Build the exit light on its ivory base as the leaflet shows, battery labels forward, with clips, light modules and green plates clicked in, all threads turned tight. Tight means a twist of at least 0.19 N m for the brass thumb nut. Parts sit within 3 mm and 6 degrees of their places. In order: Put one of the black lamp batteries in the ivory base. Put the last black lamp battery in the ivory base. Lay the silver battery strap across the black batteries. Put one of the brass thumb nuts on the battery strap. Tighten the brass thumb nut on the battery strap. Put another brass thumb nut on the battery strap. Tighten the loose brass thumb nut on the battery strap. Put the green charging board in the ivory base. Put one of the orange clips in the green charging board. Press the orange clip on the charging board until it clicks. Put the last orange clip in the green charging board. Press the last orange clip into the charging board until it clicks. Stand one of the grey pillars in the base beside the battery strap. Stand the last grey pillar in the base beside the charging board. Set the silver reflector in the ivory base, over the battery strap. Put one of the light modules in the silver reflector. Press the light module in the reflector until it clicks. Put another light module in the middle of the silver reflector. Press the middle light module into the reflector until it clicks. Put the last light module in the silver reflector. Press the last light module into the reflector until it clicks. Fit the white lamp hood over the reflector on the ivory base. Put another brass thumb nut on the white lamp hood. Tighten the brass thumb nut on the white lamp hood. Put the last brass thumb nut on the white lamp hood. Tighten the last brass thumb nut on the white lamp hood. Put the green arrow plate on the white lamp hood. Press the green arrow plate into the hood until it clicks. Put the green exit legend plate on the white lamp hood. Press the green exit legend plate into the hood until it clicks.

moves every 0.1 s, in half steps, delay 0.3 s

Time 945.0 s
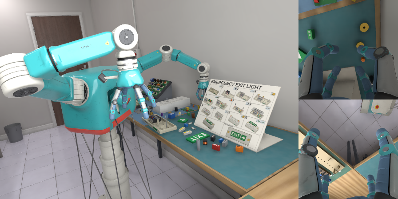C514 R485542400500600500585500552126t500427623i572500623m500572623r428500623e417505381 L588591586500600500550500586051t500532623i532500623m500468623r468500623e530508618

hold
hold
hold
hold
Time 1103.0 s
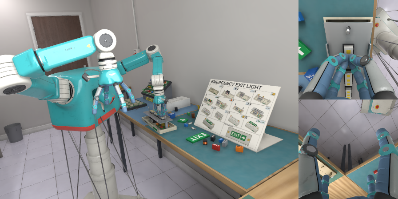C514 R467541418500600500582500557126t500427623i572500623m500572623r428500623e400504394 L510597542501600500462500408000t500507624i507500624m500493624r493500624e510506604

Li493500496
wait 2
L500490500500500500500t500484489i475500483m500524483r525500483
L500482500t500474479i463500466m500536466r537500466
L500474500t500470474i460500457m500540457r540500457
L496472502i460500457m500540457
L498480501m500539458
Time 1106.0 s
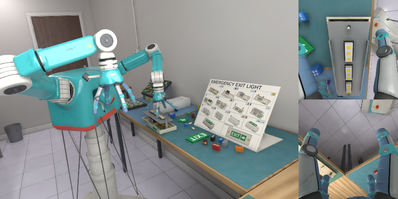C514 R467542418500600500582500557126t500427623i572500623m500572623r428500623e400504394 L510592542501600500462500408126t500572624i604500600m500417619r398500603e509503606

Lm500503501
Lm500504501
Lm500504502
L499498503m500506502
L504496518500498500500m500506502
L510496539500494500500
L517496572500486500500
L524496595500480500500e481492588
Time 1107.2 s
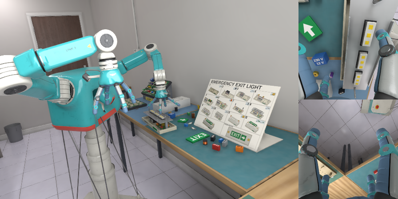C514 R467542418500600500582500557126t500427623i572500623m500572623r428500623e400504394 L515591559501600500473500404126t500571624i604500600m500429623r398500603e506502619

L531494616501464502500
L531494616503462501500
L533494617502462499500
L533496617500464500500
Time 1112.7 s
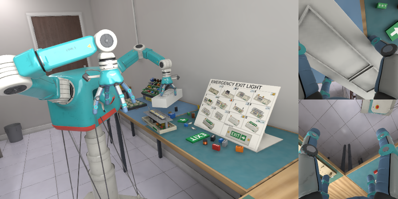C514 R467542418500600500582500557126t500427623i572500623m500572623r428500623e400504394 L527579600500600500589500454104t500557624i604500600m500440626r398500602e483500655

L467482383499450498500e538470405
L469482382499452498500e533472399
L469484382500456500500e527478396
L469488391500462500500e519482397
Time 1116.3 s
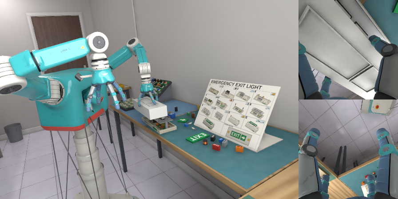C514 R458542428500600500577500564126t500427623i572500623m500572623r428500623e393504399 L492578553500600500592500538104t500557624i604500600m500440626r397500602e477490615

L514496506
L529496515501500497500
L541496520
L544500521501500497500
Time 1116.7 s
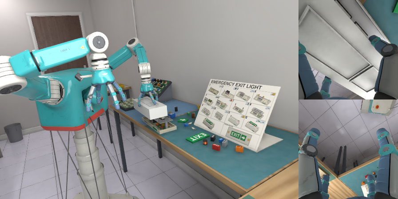C514 R458542428500600500577500564126t500427623i572500623m500572623r428500623e393504399 L493578553500600500592500538104t500557624i604500600m500440626r397500602e478490615

L535516516
L521534512
L510546506
L503550501
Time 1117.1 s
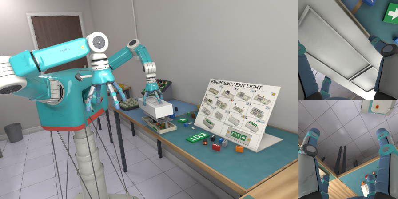C514 R458542428500600500577500564126t500427623i572500623m500572623r428500623e393504399 L501579557502600500592498538104t500557624i604500600m500440626r397500602e478492618

L497544499
L497534499
L498516501
L498502501
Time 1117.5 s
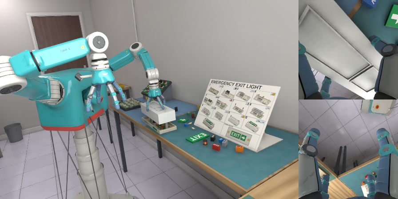C514 R458542428500600500577500564126t500427623i572500623m500572623r428500623e393504399 L504590558502600500592498538104t500557624i604500600m500440626r397500602e481498616

hold
hold
L498498501
L496502502
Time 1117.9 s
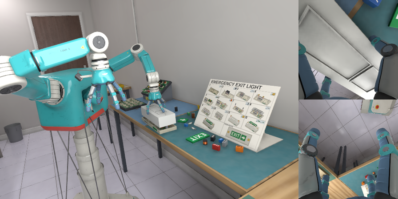C514 R458541428500600500577500564126t500427623i572500623m500572623r428500623e393504399 L504594558502600500592498538104t500557624i604500600m500440626r397500602e482501615

L497506504498498501500
L498508501
L498506501500500500500
L497508499
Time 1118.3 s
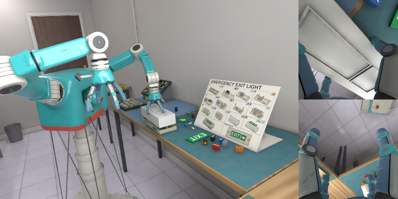C514 R458542428500600500577500564126t500427623i572500623m500572623r428500623e393504399 L503594558502600500592498538104t500557624i604500600m500440626r397500601e482501615

L497512499
L499508498
L499510498
L499514498
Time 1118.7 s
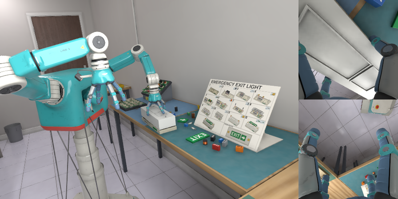C514 R458542428500600500577500564126t500427623i572500623m500572623r428500623e393504399 L503597558501600500592499539104t500557624i604500600m500440626r397500601e483502615

L500496500
L498492501
hold
hold
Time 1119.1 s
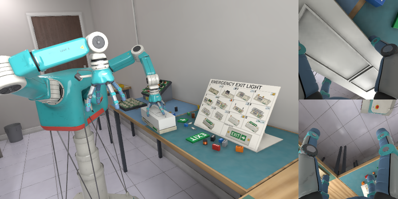C514 R458542428500600500577500564126t500427623i572500623m500572623r428500623e393504399 L503598558502600500592499539104t500557624i604500600m500439626r397500601e483503615

hold
hold
L497496499
L496498497
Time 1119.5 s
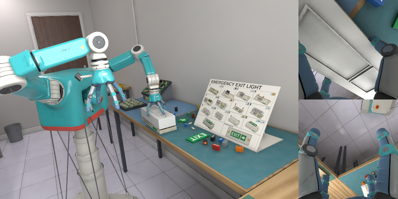C514 R458541428500600500577500564126t500427623i572500623m500572623r428500623e393504399 L503597558501600500592499539104t500557624i604500600m500439626r397500601e483503615

L498500496
L499500498
L501500497
L502500499
L501500502
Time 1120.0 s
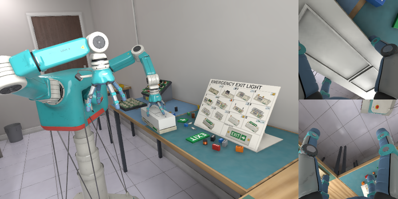C514 R458541428500600500577500564126t500427623i572500623m500572623r428500623e393504399 L503597558501600500592499539104t500557624i604500600m500439626r397500601e483503615

L499500503
L496498502
L495496503
L494496501
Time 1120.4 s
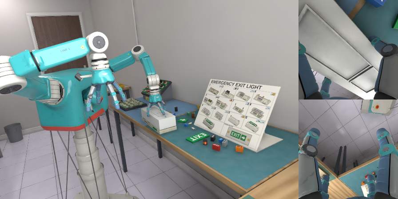C514 R458542428500600500577500564126t500427623i572500623m500572623r428500623e393504399 L504598558501600500592499539104t500557624i604500600m500439626r396500601e483503615

L495498498
L496500497
L499500498
L499500498
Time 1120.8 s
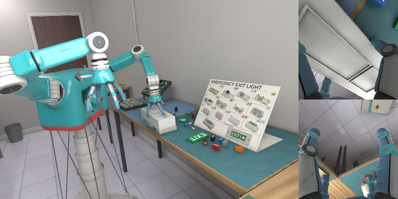C514 R458542428500600500577500564126t500427623i572500623m500572623r428500623e393504399 L503598559502600500592499539104t500557624i604500600m500439626r396500601e483503615

hold
hold
hold
L502498499
L504496500
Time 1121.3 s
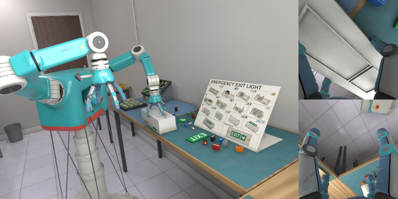C514 R458541428500600500577500564126t500427623i572500623m500572623r428500623e393504399 L503599558501600500592499539104t500557624i604500600m500439626r396500601e484504615

L503498501
L498498501
L496498502
L495498503
L496498500
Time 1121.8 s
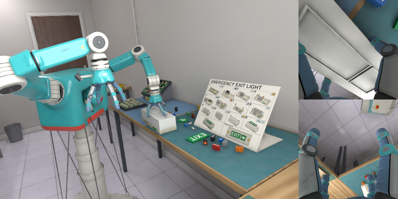C514 R458542428500600500577500564126t500427623i572500623m500572623r428500623e393504399 L504599558501600500592499539104t500557624i604500600m500439626r396500600e484504615

L496498497
L497498495
hold
L500498496
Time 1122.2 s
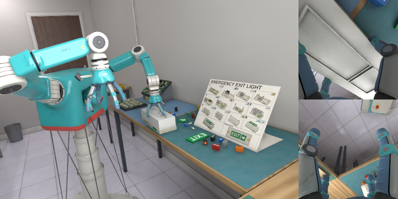C514 R458541428500600500577500564126t500427623i572500623m500572623r428500623e393504399 L503599558501600500592499539104t500557624i604500600m500439626r396500600e484504615

hold
L499498498
L500500500
hold
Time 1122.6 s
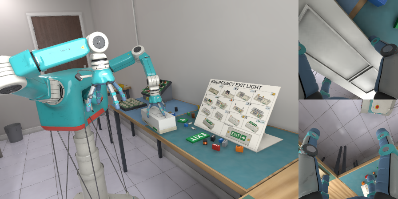C514 R458541428500600500577500564126t500427623i572500623m500572623r428500623e393504399 L503599558501600500592499539104t500557624i604500600m500439626r396500600e484504615

hold
L500498500t500491501i501500499m500513502r499500499
Lt500501500i500500499m500501500r499500500
Lt500502500i501500498m500499500r499500498
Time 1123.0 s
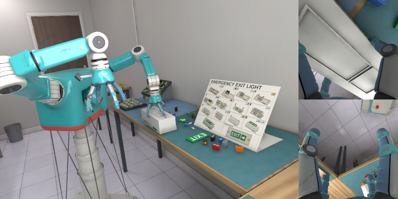C514 R458541428500600500577500564126t500427623i572500623m500572623r428500623e393504399 L504599558501600500592499539104t500557624i604500600m500439626r396500600e484504615

Lt500503500m500498501
Lt500503500m500497500
L497496499t500509500m500487495
L497484499t500524491m500474486
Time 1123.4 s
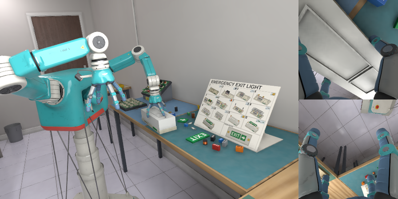C514 R458542428500600500577500564126t500427623i572500623m500572623r428500623e393504399 L504599558501600500592499539108t500558624i603500602m500437625r398500602e484504615

L498472501t500536481m500467479
L498468501t500534476m500471478
L498472501
L498482501
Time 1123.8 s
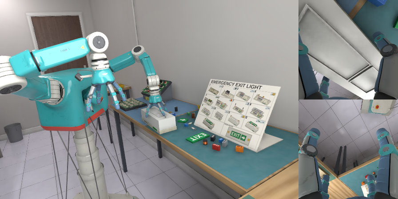C514 R458542428500600500577500564126t500427623i572500623m500572623r428500623e393504399 L504598558501600500592499539126t500570623i602500603m500424621r398500602e484503615

Lt500505495
hold
hold
hold
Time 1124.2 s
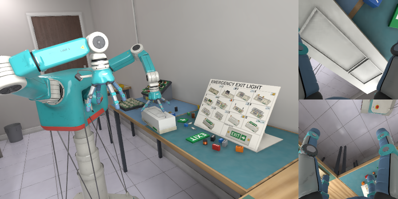C514 R458541428500600500577500564126t500427623i572500623m500572623r428500623e393504399 L503593558502600500592499539126t500599604i602500603m500396601r398500603e482501616

Lt500496504i499500501m500503503r501500501
Lt500487513i489500510m500512512r511500510
Lt500476520i478500517m500523519r522500517
Lt500475517i475500516m500526517r525500516
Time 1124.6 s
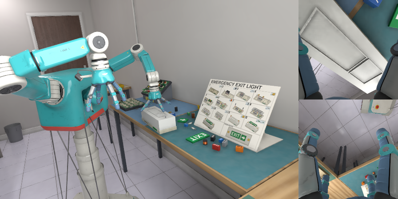C514 R458542428500600500577500564126t500427623i572500623m500572623r428500623e393504399 L503593558502600500592499539126t500605599i602500603m500396600r398500603e482501616

Lt500481510i483500509r517500509
Li492500503m500511505r508500503
Lt500497501i499500499r501500499
Li502500498r498500498
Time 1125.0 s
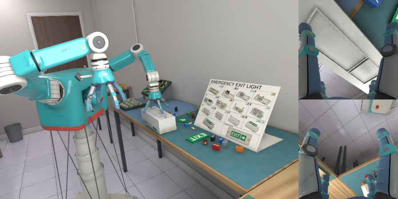C514 R458542428500600500577500564126t500427623i572500623m500572623r428500623e393504399 L503593558501600500592499539126t500582619i581500620m500416618r419500620e482501616

L501494502t500496500i499500497m500505500r501500497
L505482511500496500500t500488500i492500497m500513500r508500497
L512468525500492500500t500488500m500512500
L526468554500482500500t500490500i495500498m500511500r505500498
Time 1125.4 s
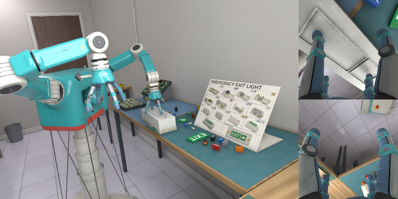C514 R458542428500600500577500564126t500427623i572500623m500572623r428500623e393504399 L503593558501600500592499539126t500573623i569500626m500427623r431500626e482501616

L542476582500472500500t500493500i492500499m500511500r509500499
L555488602501464502500t500494500i490500500m500512500r510500500
L560498609501458502500t500495500i489500500m500511500r511500500
L561508610500456500500t500494500i489500500m500511500r511500500
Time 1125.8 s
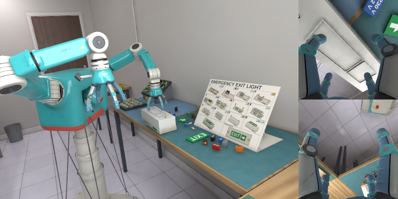C514 R458542428500600500577500564126t500427623i572500623m500572623r428500623e393504399 L507588564501600500589499545106t500560623i560500624m500440623r440500624e481499622

L557518608500456500500t500493500i489500500m500512500r511500500
L551536595500462500500t500492500i489500500m500512500r511500500e500528527
L542550575500470500500t500492500i488500500m500510500r512500500
L526550548500480500500t500492500i495500500m500505500r505500500
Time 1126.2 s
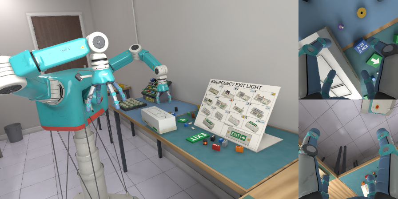C514 R458542428500600500577500564126t500427623i572500623m500572623r428500623e393504399 L520588587501600500572500570085t500552623i548500624m500454623r452500624e477501636

L511542522500488500500t500489500i494500500m500504500r506500500
L501522506t500497499i493500498m500506498r506500498
Lt500488497i479500494m500519494r521500494
Lt500497499i497500499m500503499r503500499
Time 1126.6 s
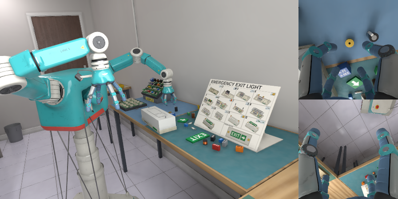C514 R458542428500600500577500564126t500427623i572500623m500572623r428500623e393504399 L529598604500600500553500585063t500542623i536500624m500466623r464500624e478508641

Lt500487497i487500496m500512496r513500496
L499500498t500499502i504500503m500495503r496500503
L498514501t500498502
L496530502t500501501i503500502m500497502r498500502
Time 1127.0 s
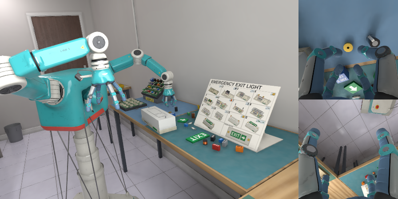C514 R458541428500600500577500564126t500427623i572500623m500572623r428500623e393504399 L529601605500600500551500586041t500532622i523500621m500477620r477500621e478509640

L496546502t500499500i503500501m500497501r497500501
L498554501i502500500r498500500
L497546504
L498528501
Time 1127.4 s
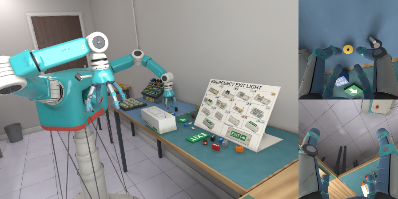C514 R458541428500600500577500564126t500427623i572500623m500572623r428500623e393504399 L529605605500600500552500586041t500529623i526500623m500474623r474500623e479511640

L498510501
hold
hold
hold
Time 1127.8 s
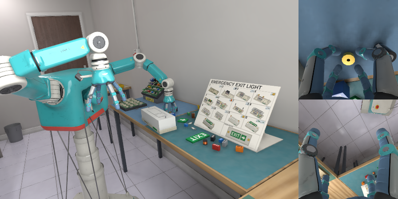C514 R458542428500600500577500564126t500427623i572500623m500572623r428500623e393504399 L529615605500600500552500586042t500528623i527500623m500473623r473500623e481517638

Lt500496500i495500500m500505500r505500500
hold
Lt500496500i495500500m500505500r505500500
Lt500496500i495500500m500505500r505500500
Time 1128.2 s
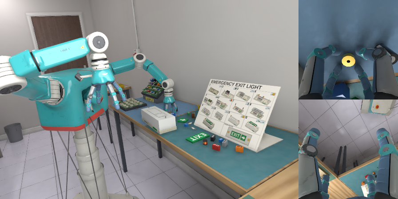C514 R458541428500600500577500564126t500427623i572500623m500572623r428500623e393504399 L529615605500600500552500586042t500528623i528500623m500472623r472500623e481518638

Lt500496500i495500500m500505500r505500500
Lt500496500i495500500m500505500r505500500
Lt500496500i495500500m500505500r505500500
Lt500496500i495500500m500505500r505500500
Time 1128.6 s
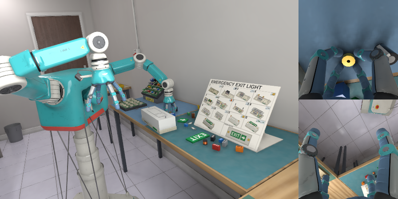C514 R458542428500600500577500564126t500427623i572500623m500572623r428500623e393504399 L529615605500600500552500586032t500523623i522500623m500478623r478500623e481517638

Lt500496500i499500500m500506500r501500500
Lt500498499i495500498m500505498r505500498
Lt500493496i487500493m500512493r513500493
L500496500t500488493i480500489m500519488r520500489
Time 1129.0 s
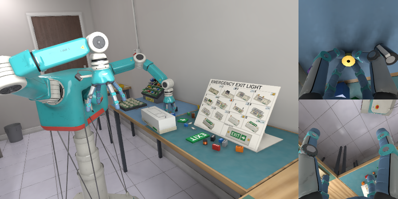C514 R458542428500600500577500564126t500427623i572500623m500572623r428500623e393504399 L529615605500600500552500586022t500519623i518500624m500483624r482500624e481517638

L497478499500496500500t500487493i480500489m500519489r520500489
L495456498500490500500m500518490
L483430493500480500500
L466410485500470500500
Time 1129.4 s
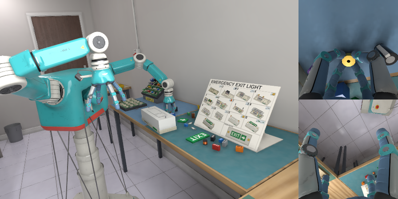C514 R458542428500600500577500564126t500427623i572500623m500572623r428500623e393504399 L529615605500600500551500586019t500517622i516500623m500485623r484500623e481517638

L440410474502462499500
L418420465502454499500e464438522
L405438456500452500500e467450519
L397456453500452500500
